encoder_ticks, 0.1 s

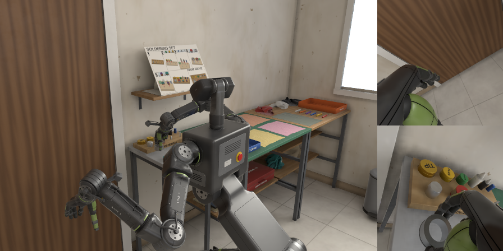R joints 106 26 -104 110 -115 92 -63, 494 -89 57, 6 5 -100, 85 -52 3, 49, tips 15 12 124, 24 77 126, 6 77 125, -10 42 57, -22 41 51. L joints -48 42 94 114 90 -98 -24, 156 570 64, 0 0 -100, -100 0 0, 96, tips 15 12 123, 21 -106 124, 4 -106 125, -13 -107 122, -28 -104 102. Torso joints 264. Base. Camera -716 1004 711, 63 -71 -31, -75 -67 0
3259,2345,864,3305,738,3090,1335,49,15,12,124,24,77,126,6,77,125,-10,42,57,-22,41,51,1500,2523,3118,3345,3068,932,1770,96,15,12,123,21,-106,124,4,-106,125,-13,-107,122,-28,-104,102,264,0,0,2048

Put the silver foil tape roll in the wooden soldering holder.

3271,2343,868,3276,740,3086,1305,35,16,21,124,24,71,124,6,73,124,-10,42,56,-22,42,51,1500,2523,3118,3345,3068,932,1770,96,15,12,123,21,-106,124,4,-106,125,-13,-107,122,-28,-104,102,264,0,0,2048
